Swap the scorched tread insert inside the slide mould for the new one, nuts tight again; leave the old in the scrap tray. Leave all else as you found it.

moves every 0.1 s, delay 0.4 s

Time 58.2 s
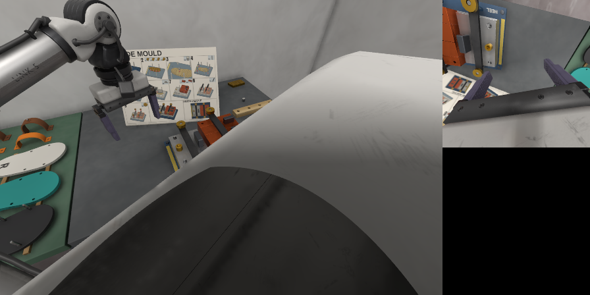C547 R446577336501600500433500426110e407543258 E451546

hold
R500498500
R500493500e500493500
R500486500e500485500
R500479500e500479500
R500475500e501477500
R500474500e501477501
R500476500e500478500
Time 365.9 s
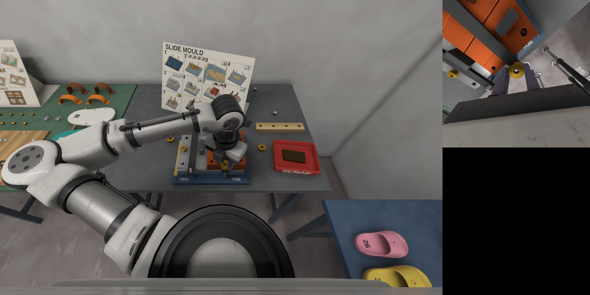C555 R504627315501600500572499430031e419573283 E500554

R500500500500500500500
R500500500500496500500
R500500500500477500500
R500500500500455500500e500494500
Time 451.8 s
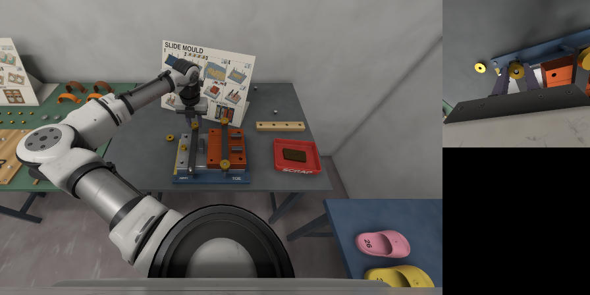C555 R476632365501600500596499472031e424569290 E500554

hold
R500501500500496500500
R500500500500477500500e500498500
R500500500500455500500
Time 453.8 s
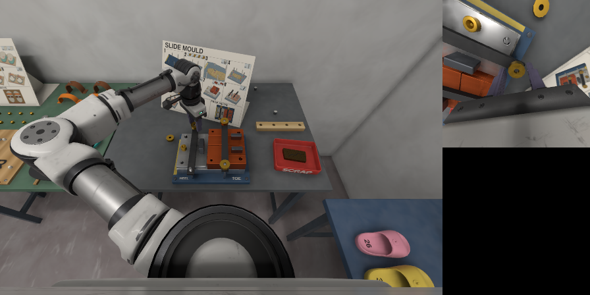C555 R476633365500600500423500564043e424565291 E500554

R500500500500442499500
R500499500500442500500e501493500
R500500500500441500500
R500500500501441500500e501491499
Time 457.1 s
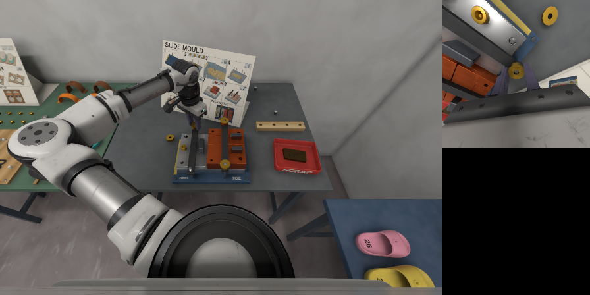C555 R476633365501600500438501579031e424566290 E500554

R503500500500559500500
R503501500500560500500e501503502
R502500499500560500500
R502501499500559500500e500501500
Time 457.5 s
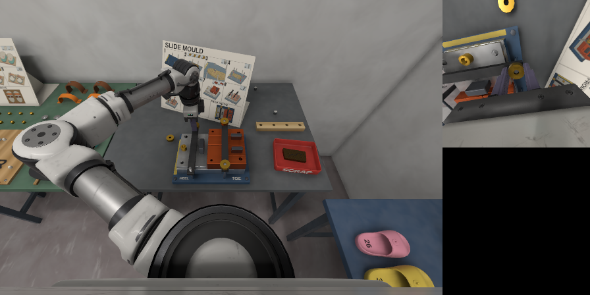C555 R476633365500600500507500600031e424567290 E500554

R502500499499559501500
R502501499499559501500
R502500499499559501500e501503502
R501500499499555501512
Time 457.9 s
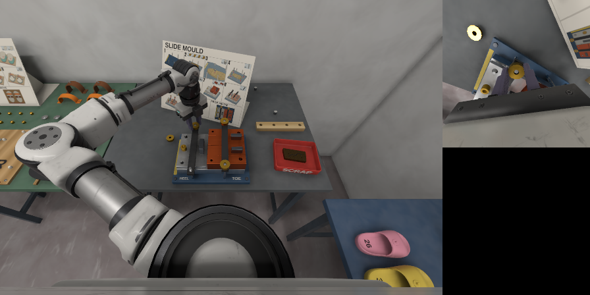C555 R476633365500600500586499552031e424568290 E500554

R501500499499536501500
R501500499500515501500
hold
R500500499
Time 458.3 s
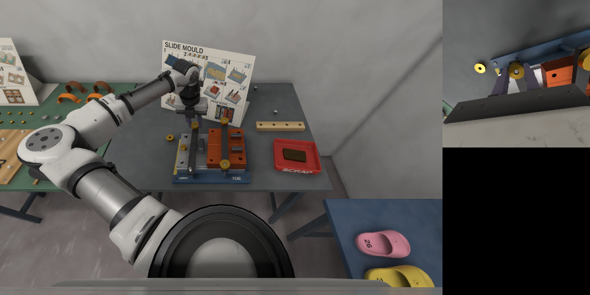C555 R476633365501600500596499472031e424570290 E500554

hold
R500500500500495500500e501495501
R500500500500475500500e501494501
R500500500500454500500
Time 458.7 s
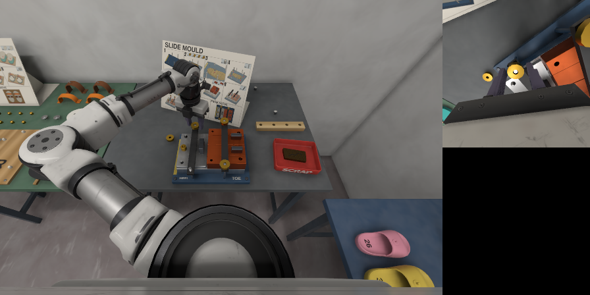C555 R476633365500600500591500460043e424570290 E500554

R500500500500442499500e500499500
R500500500500439499500
R500500500500439500500e501496501
R500500500500440500500
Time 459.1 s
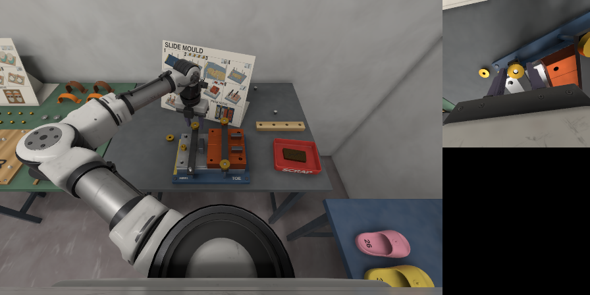C555 R476633365500600500600500492043e424569290 E500554

R500500500501439500500e501496501
R500500500501439500500
R500500500500439500500e501496501
R500500500500439499500e501496501
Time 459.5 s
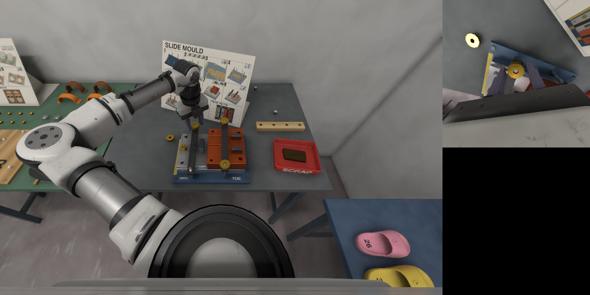C555 R476633365500600500571500571043e424568291 E500554

R500500500501439500500
R500500500501440500500e500494499
R500500500500440500500
R500500500500439499500e502494502
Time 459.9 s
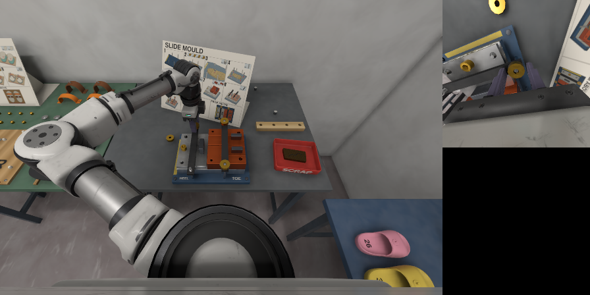C555 R476633365500600500490500600043e424567290 E500554

R500500500500439499500
R500499500501439500500e501493500
R500500500501439500500
R500500500500444500460e500495499
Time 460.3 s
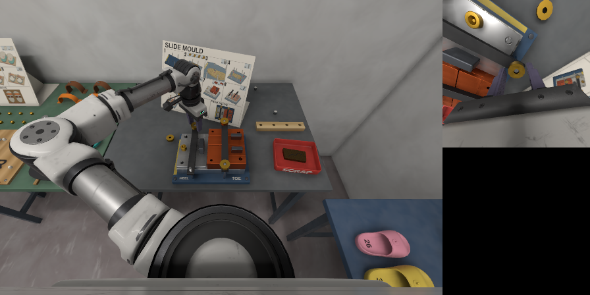C555 R476633365500600500418500557043e424565291 E500554

R500500500500464499460
R500500500500485500460
hold
R501500500500500500469
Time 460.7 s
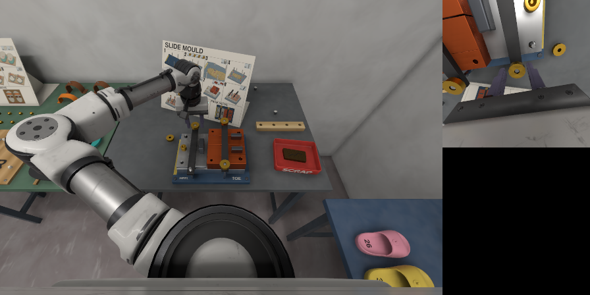C555 R476633365500600500401500485043e425563291 E500554

hold
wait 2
R501500500500523500500e500501500
R501501500500546500500
R501501500499556500500e499506500
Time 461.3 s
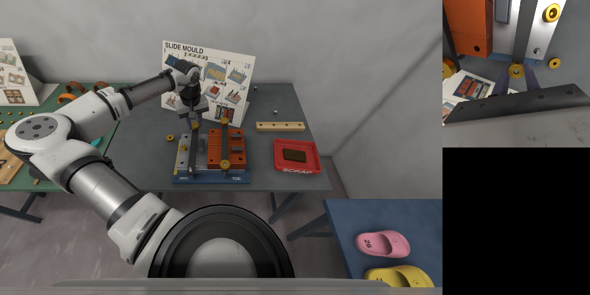C555 R476633365500600500407500463031e425563291 E500554

R501501500499557500500
R501501500499557500500e501503502
R501501500499558500500
R501501500499558501500e501503502
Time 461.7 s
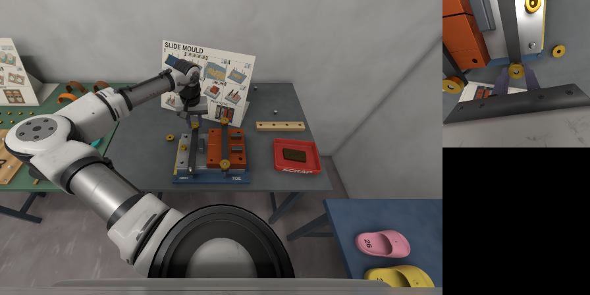C555 R476633365500600500401500512031e424564290 E500554

R501501500500557501500
R501501500500557501500e501502502
R501501500499557500500
R501501500499557501500e501502502
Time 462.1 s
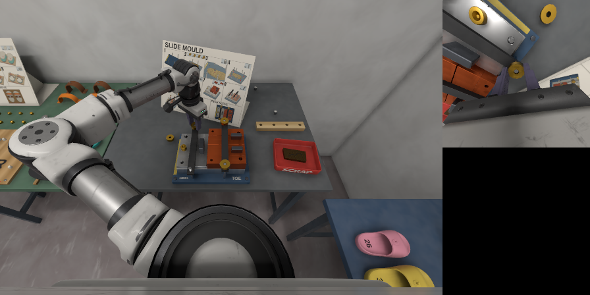C555 R476633365500600500441500580031e424566290 E500554

R501501500499557501500
R501501500499557500500e500501500
R501501500499557500500
R501501500499557500500
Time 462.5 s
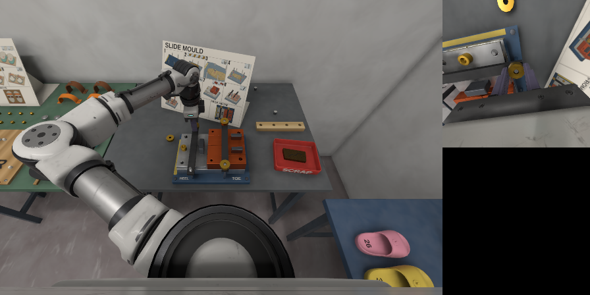C555 R476633365500600500517500599031e424568290 E500554

R501501500499557501500e501503502
R501501499499557501500
R501501499499553501500e500500500
R501500499499534501500
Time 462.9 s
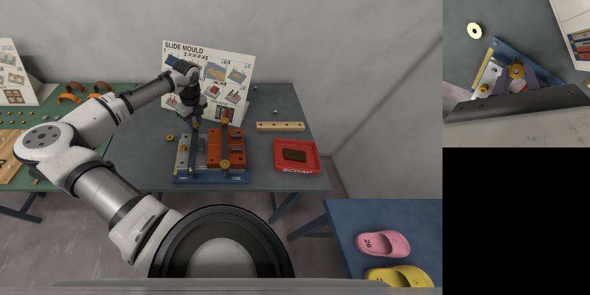C555 R476633365500600501577499564031e424568290 E500554

hold
R501500500500503501500
hold
hold
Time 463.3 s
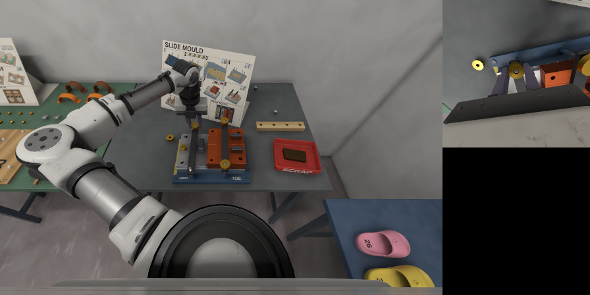C555 R476633365501600500600499490031e424569290 E500554

R501500499500500501514
hold
hold
R500500500
hold
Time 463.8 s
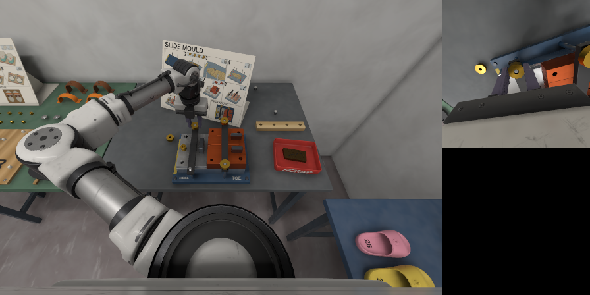C555 R476633365501600500599499488031e424569290 E500554

hold
hold
R500489500
R499479500500498500503
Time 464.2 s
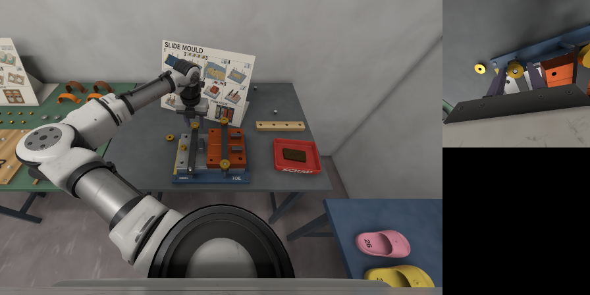C555 R476633365500600500599500488045e424569290 E500554

R497476500500492500500
R493481500500483500500e498488495
R487491501500468499500e497492494
R481500501500454499500e496494492
R477505500500446500500e495499491
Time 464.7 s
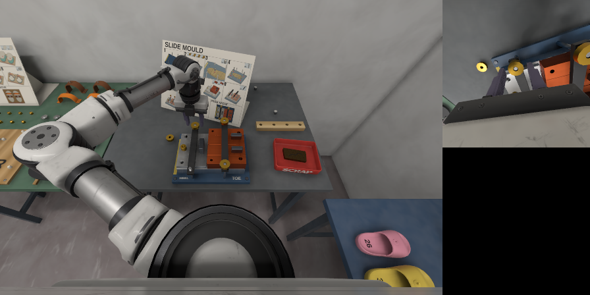C555 R476628365500600500599500490045e424566290 E500554

R477506500500443500500e495499491
R477506500500441500500e495497490
R476506500500441500500e496498492
R477505500501442500500e496499492
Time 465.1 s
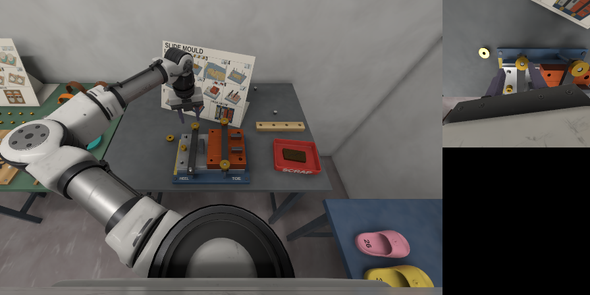C555 R470625365500600500592500540048e422564287 E500554

R477506500501442500500e496498492
R477506500500441500500e497497493
R477506501500442500500e497499493
R478510501500447500500e498501496
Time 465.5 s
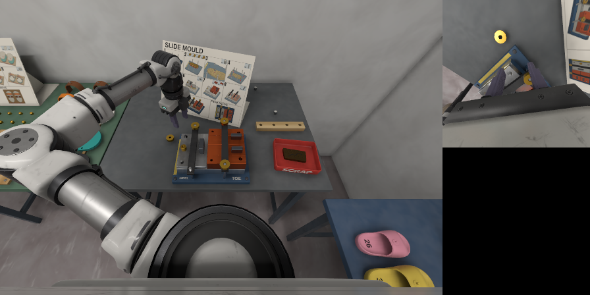C555 R460627365500600500531500595048e420563283 E500554

R481515501501454500500e497505495
R487523500500468500500e498509498
R493530500500483500500e499513501
R498525500500494500500
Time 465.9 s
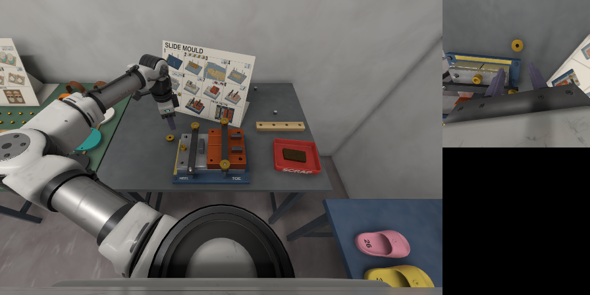C555 R451630366500600500451500587048e419563280 E500554

R500516500
R501508500
R500505500500500500500
hold
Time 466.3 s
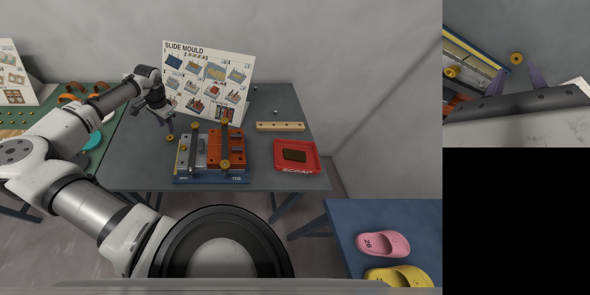C555 R446640366500600500421500561048e418567280 E500554

hold
hold
R500506500500503500500
R500514500500505500500
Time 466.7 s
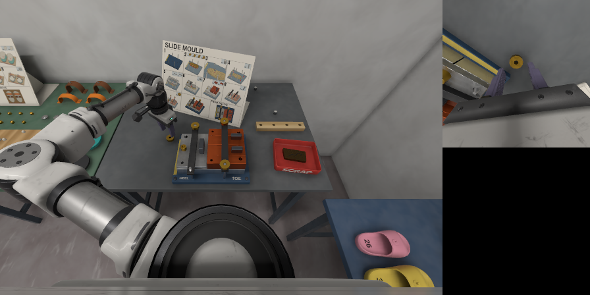C555 R446644366500600500421500561048e418569280 E500554

R500520500500504500500
R501521500500503500500
R500517500
R500511500
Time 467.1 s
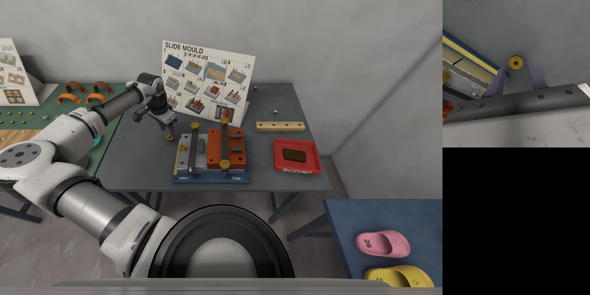C555 R446645366500600500422500563048e418571281 E500554

R500505500
R500502500
hold
R499500500500500500460
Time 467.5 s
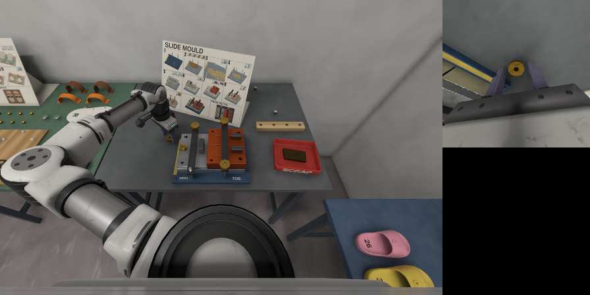C555 R446653366500600500425500566048e419575281 E500554

R499500500500500500460
R500500500500500500460
hold
R500500500500500500467
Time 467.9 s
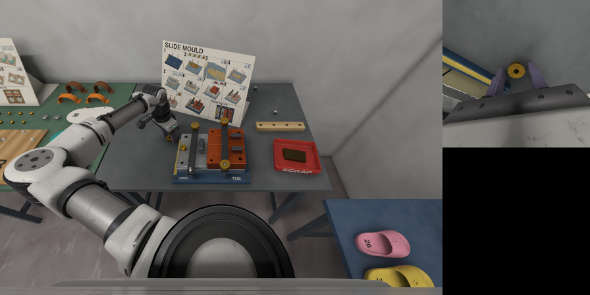C555 R446654366500600500425500566048e419575281 E500554

R500500500
hold
hold
hold
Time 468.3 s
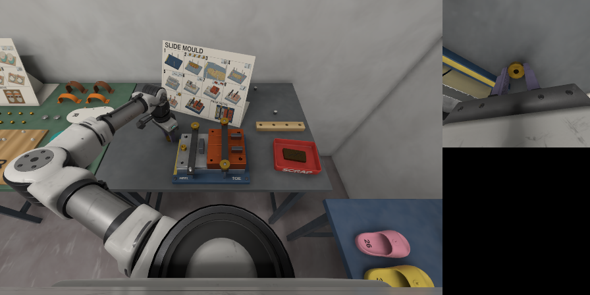C555 R446654366500600500424500566031e419575281 E500554

hold
R500489500
R501476498500497500500e499483497
R504462493500490500500e497474491
R509456486500480500500e496473487
R515460476500466500500e495474482
R520469467500453500500e494474476
R523476461500446499500e495477475
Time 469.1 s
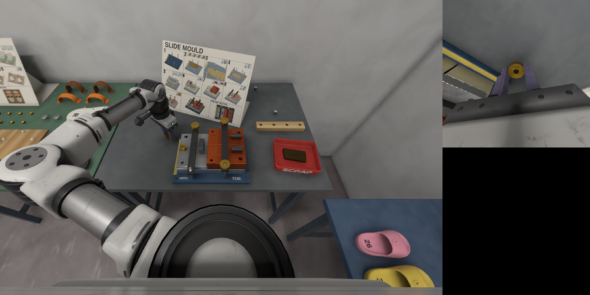C555 R446645365500600500421500561031e418569280 E500554

R524479460500443499500e496476474
R524481460500443499500e498476475
R525482460500442499500e500473475
R525482460500442499500e502473475
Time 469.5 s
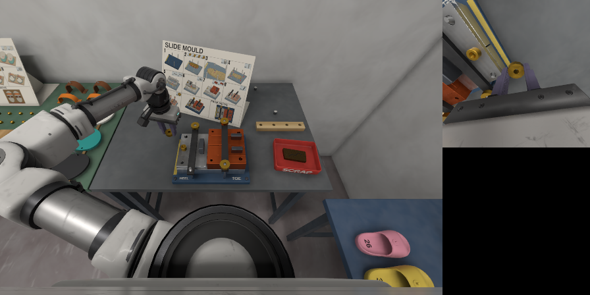C555 R454631352500600501400500505031e416559270 E500554

R525481459500443499500e500486476
R524482461500445499500e497496476
R522483464500448499500e496503480
R518486470500456499500
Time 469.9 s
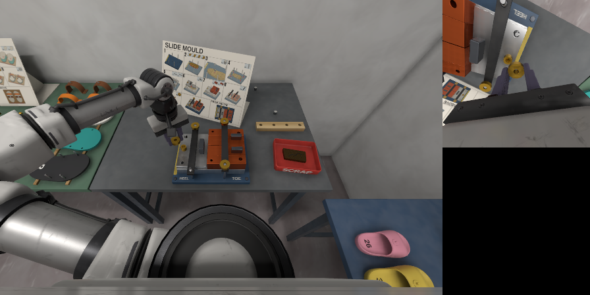C555 R463623335499600501429500430031e415548260 E500554

R515490476500465499500
R510498484500476499500
R506505491500486499500
R502510496499494500500
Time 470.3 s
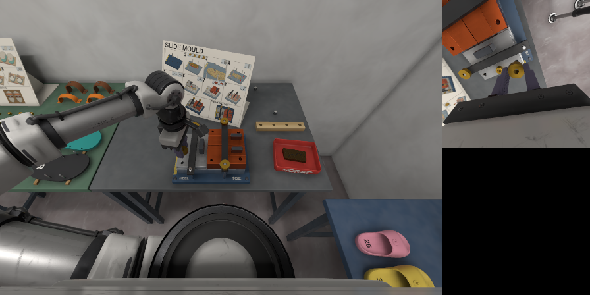C555 R472616320499600501494501400031e414546251 E500554

R501510499
R501507500500500500500
R500504500
hold
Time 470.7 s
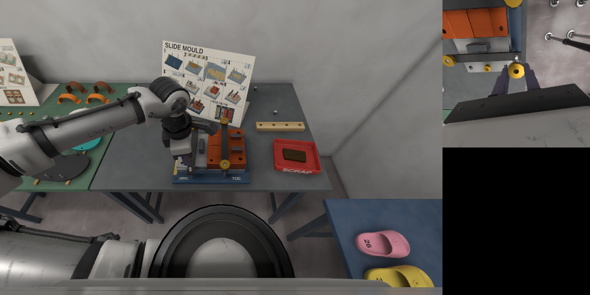C555 R475617316500600500518500402031e415544249 E500554

hold
hold
R500510500
R499520500
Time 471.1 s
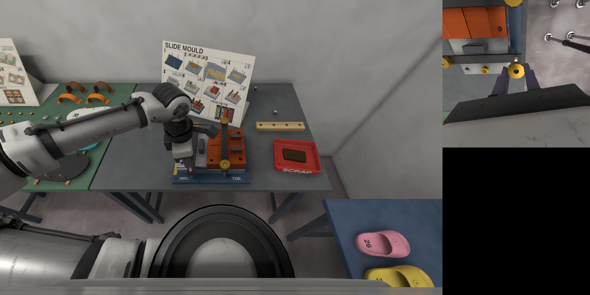C555 R475619316500600500518500402031e415545250 E500554

R499523500
R500520501
R500516500e499504504
R500512500
R500509500
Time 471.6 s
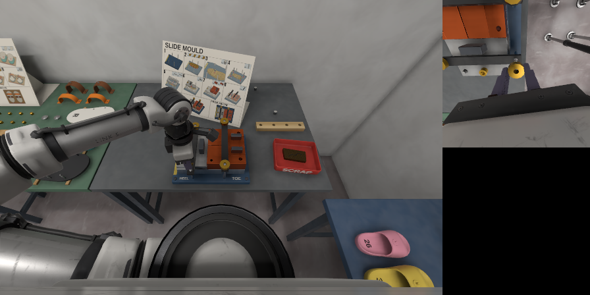C555 R475625316500600500518500402031e414548251 E500554

R500508500
hold
hold
R500502500500523500500
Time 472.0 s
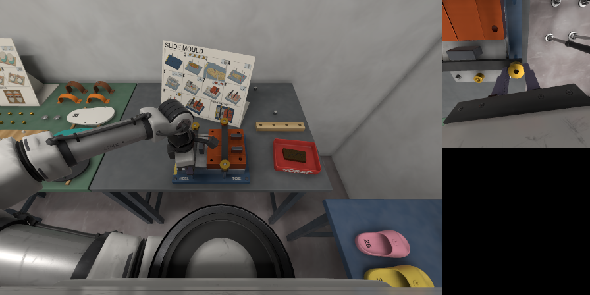C555 R475631316500600500518500402031e413550253 E500554

R500502500500547500500e498506498
R500501500500558500500
R500501499500559501500
R500501499500559501500e498507499
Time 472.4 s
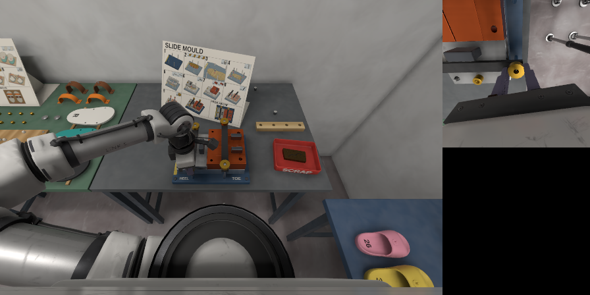C555 R475632316500600500516500401031e413551253 E500554

R500501499499560501500
R500501499499560501500e498506500
R500501499499560501500
R500501499499559501500e499505501
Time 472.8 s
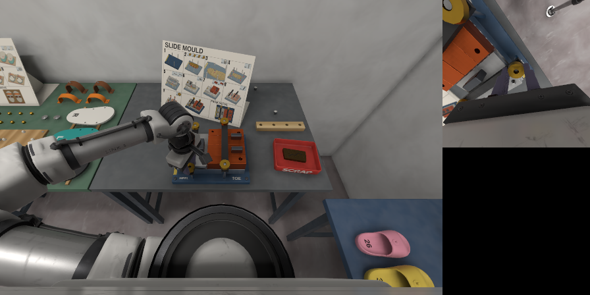C555 R475632316500600500439500421031e412554252 E500554

R500501499499559501500
R500501499499559501500e499504501
R499501499499560501500
R499501499499560501500e500503502
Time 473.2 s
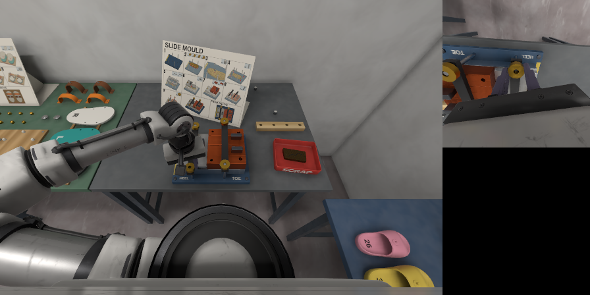C555 R475632316501600501400501493031e412557252 E500554

R499501499500559502500
R499501499500559502500
R499501499500559501500e501503502
R499501499500560501500
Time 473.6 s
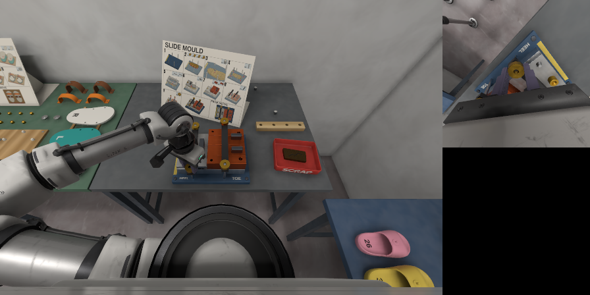C555 R475632316501600500429501570031e411560252 E500554

R499501499500560501500
R499501500500559501500e500504501
R499501500500559501500
R499501500500559501500e500503501
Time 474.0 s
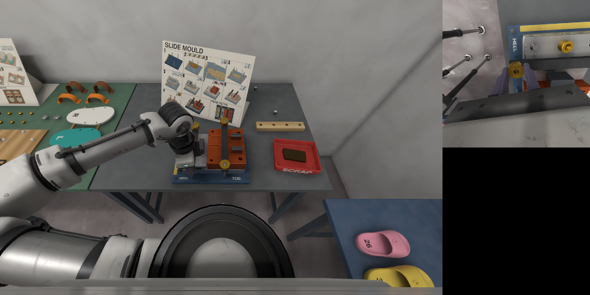C555 R475632316501600500505500600031e411562252 E500554

R499501500500559501500
R499501500500559501500e500503501
R499501500500559501500
R499501500500559501500e499501499
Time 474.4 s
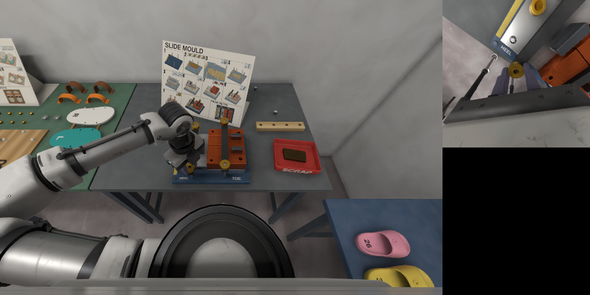C555 R475632316501600500578500562031e411564252 E500554

R499502500500555501512
R500502500500536501500
hold
R500501500501503501500
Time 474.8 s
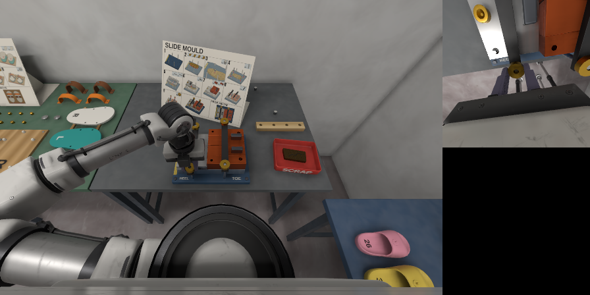C555 R475632316501600500599499483031e410565252 E500554

R500500500501497501500
R499499500500477500500e500496499
R500500500500455500500
R500500500500443500500e500494500
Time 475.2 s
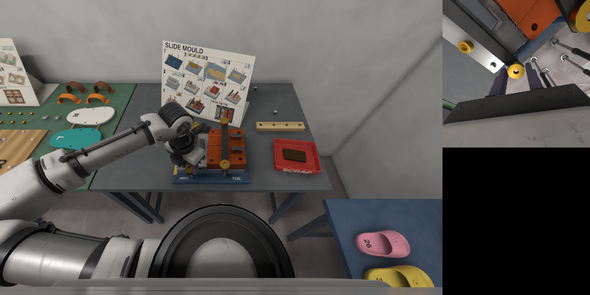C555 R475633316500600500583500444043e410566252 E500554

R500500500501441500500
R499499500501441500500e500494498
R500500500500441499500
R500500500500441499500
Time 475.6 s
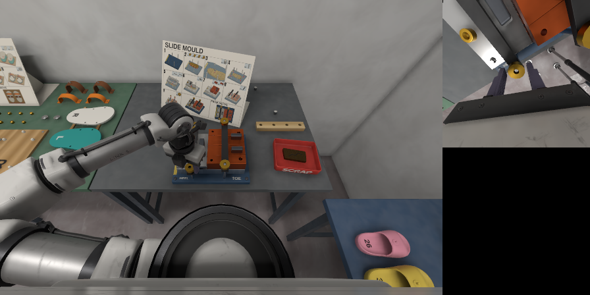C555 R475632316500600500599500483043e411565252 E500554

R500500500500441500500e501497502
R500500500500441500500e501492501
R500500500501441500500
R500500500501441500500e501495500
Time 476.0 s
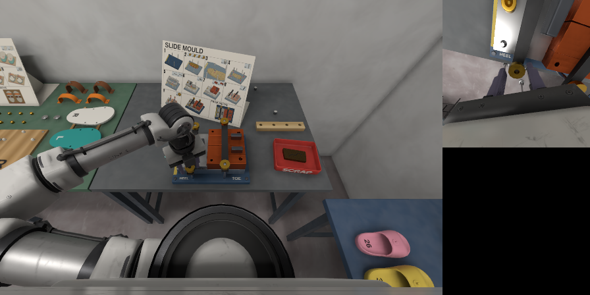C555 R475632316500600500578500563043e411564252 E500554

R500500500500441500500
R500500500500441500500e500494500
R500500500500442500500
R500500500500442500500e501493501
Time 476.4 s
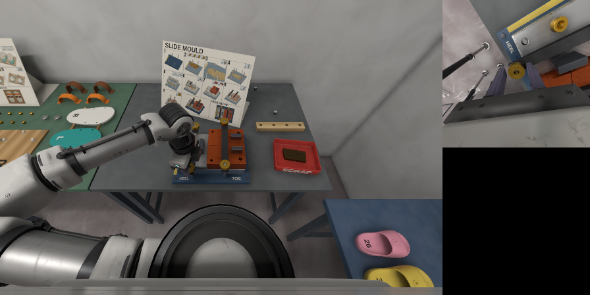C555 R475633316500600500515500599043e411562252 E500554

R500500500501441499500
R500500500501441500500e500493498
R500500500500441500500
R500499500500441500500e502492502
